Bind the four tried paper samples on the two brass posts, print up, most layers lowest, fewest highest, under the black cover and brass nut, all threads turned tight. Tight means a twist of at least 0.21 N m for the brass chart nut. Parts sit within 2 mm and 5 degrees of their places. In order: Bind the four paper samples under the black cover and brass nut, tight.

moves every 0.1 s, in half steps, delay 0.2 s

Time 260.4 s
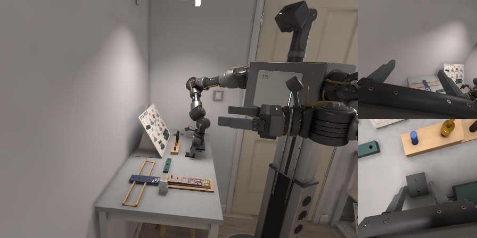C516 R524642534470595503511500599061e528536584 L529528368410507542542499591110e627571323

R500512500
hold
hold
R500498500500500500479
hold
hold
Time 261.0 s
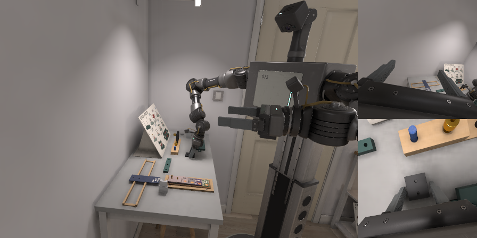C516 R524645534470595503511500599061e528538584 L529528368410507542542499591110e627571323

hold
hold
hold
R501488498
R498476489
R488472459
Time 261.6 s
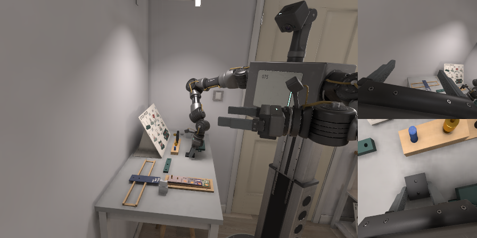C516 R524644534471596503510500599051e528537584 L529528368410507542542499591110e627571323

R476476427
R467480406
R462484396e405508360
R463486394
R467486396502498501500
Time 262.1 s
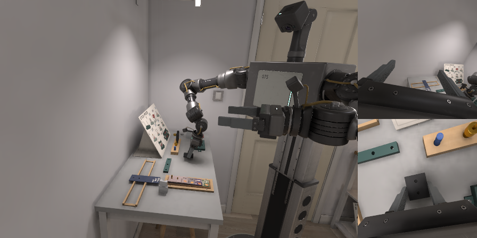C516 R518638516471596502510501599051e512539563 L529528368410507542542499591110e627571323

R467484396
R467484396
R465486395
R467486396e479486396
R465484395
